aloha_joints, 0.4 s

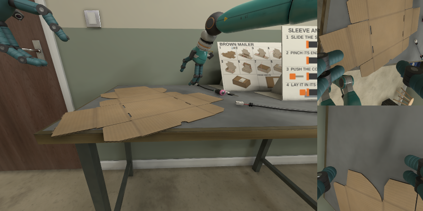R joints 105 51 -65 55 -97 59 5, 784 -197 884, 51 22 -83, -77 -32 -56, 90, tips 0 -54 145, 12 53 147, -12 53 147. L joints 79 93 -40 104 -52 68 -48, 512 240 978, 15 -65 -75, 15 -73 67, 70, tips 0 44 145, 12 -43 147, -12 -43 147. Torso joints 377. Base. Head -4 20. Camera 187 -6 941, 94 -6 -34, -7 -100 0
[1.387, 1.627, -0.693, 1.811, -0.908, 1.180, -0.841, 0.55, 0.000, 0.044, 0.145, 0.012, -0.043, 0.147, -0.012, -0.043, 0.147, 1.830, 0.887, -1.134, 0.968, -1.695, 1.034, 0.091, 0.71, 0.000, -0.054, 0.145, 0.012, 0.053, 0.147, -0.012, 0.053, 0.147, 0.377, 0.000, 0.000, 0.000, -0.068, 0.350]

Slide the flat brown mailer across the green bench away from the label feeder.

[1.252, 1.637, -0.664, 1.729, -0.768, 1.087, -1.012, 0.56, 0.000, 0.045, 0.146, 0.012, -0.043, 0.147, -0.012, -0.043, 0.147, 1.775, 0.870, -1.139, 0.958, -1.706, 0.969, 0.059, 0.71, 0.000, -0.054, 0.146, 0.012, 0.053, 0.147, -0.012, 0.053, 0.147, 0.377, 0.000, 0.000, 0.000, -0.068, 0.350]
